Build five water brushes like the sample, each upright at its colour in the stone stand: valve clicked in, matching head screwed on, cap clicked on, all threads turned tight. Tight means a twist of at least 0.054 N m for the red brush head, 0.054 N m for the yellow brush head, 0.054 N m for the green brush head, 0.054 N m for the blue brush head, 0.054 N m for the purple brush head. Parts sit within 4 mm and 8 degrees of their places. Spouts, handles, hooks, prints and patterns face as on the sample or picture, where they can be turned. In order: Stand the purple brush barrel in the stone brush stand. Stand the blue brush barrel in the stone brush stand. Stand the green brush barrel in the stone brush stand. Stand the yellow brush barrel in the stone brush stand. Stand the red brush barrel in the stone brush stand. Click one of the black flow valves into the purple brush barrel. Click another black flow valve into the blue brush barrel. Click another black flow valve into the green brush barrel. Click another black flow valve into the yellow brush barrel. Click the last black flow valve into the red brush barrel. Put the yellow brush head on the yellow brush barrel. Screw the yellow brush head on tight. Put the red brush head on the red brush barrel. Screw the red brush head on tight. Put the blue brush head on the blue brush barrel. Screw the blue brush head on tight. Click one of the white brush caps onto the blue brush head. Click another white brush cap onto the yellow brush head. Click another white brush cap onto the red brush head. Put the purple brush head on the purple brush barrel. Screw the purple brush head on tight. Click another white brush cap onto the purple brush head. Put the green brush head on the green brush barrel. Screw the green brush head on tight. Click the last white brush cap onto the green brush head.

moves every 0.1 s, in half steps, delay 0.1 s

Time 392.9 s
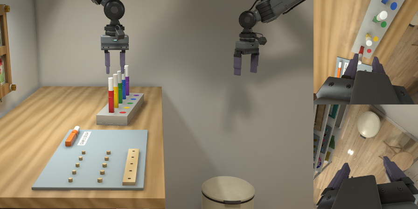C514 R593577683500600500577500564094e662475646 L465566621500600500599500513040e452466554

hold
hold
L501500502
hold
L501500502
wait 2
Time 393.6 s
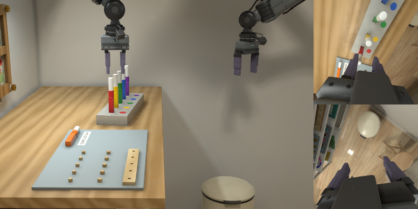C514 R593577683500600500577500564094e662475646 L466566622500600500599500513040e452466555

hold
L516474487500500500520
L532448475
L539436467
L541434466
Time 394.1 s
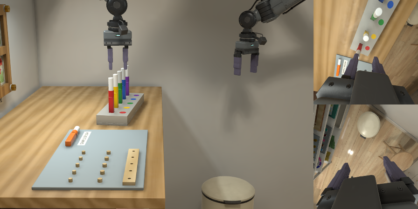C514 R593577683500600500577500564094e662475646 L469560619500600500599500513040e452464552

L538440469
L532450475
L518472486
L504492495
